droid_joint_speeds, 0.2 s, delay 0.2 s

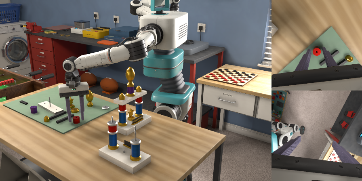R joints 105 6 68 127 65 97 43, 138 -507 1093, 0 0 -100, 0 -100 0, 128. L joints 82 107 -97 100 -90 75 -55, 267 596 891, 0 0 -100, 75 66 0, 46. Torso joints 396. Base. Camera -508 1646 1506, 38 -85 -35, -92 -40 -1

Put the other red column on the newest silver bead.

[0.00, 0.00, 0.00, 0.00, 0.00, 0.00, 0.00, 0.00, 0.00, -0.01, 0.00, 0.00, 0.00, 0.00, 0.00, 0.95, 0.000, 0.000, 0.000, 0.00]
